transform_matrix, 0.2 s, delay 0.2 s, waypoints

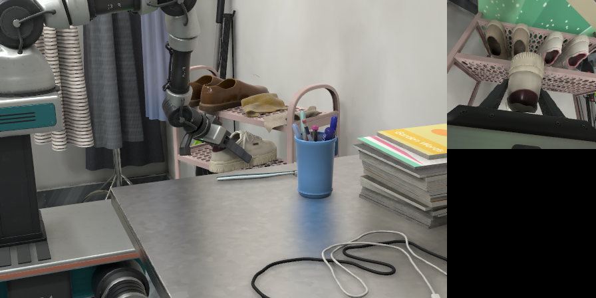R 607 224 648, 72 29 -63, -38 93 0, 73. Camera -31 -1560 1212, 30 91 -28, 95 -32 -3
matrix: -0.581 -0.378 0.721 0.607 -0.240 0.926 0.293 0.224 -0.778 -0.003 -0.629 0.648; gripper: 0.073

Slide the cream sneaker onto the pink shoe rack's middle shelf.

matrix: -0.610 -0.347 0.712 0.629 -0.229 0.938 0.262 0.272 -0.758 -0.003 -0.652 0.640; gripper: 0.064
